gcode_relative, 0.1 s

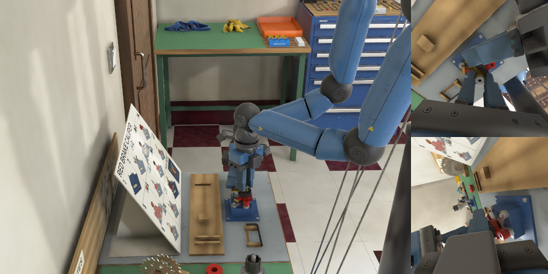R 447 -34 84, 25 89 -37, -10 -36 -93, 0. L 409 -14 95, 0 0 -100, -79 -62 0, 21. Base. Camera 556 1164 881, -2 -88 -47, -100 3 -1

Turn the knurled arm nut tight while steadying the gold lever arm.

T2 G91 G1 X0.0 Y0.0 Z0.0 A0.0 B0.0 C0.0 S0.0
